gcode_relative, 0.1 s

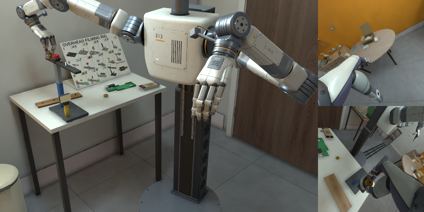R 141 -718 315, 0 0 -100, -7 100 0, 18, tips 15 29 124, 24 62 125, 6 63 125, -10 42 56, -22 42 51. L 519 347 433, 0 0 -100, -100 0 0, 96, tips 15 12 123, 21 -106 124, 4 -106 125, -13 -107 122, -28 -104 102. Base. Camera 1275 678 841, -76 -48 -45, -54 84 0

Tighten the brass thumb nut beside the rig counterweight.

T1 G91 G1 X0.0 Y-0.2 Z-0.8 A0.1 B-0.1 C-11.9 S3.2
